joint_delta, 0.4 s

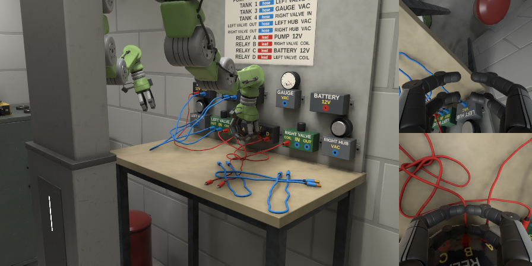R joints -18 21 31 40 159 99 77, 598 21 58, 9 21 -97, -1 98 21, 0, tips 19 -7 131, 18 7 131, -18 8 130, -18 -8 130. L joints 42 5 47 54 65 -131 -121, 488 469 134, 23 -20 -95, 65 76 0, 14, tips 19 15 131, 18 -15 130, -18 -15 131, -18 15 130. Torso joints 827. Base. Camera -517 -888 395, 68 70 -21, 72 -70 0

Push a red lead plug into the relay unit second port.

R508566460458510472500500t500512491i500480486m500483488r500517488 L496509492494494506498501t500501500i500500500m500500500r500500500 B500500500
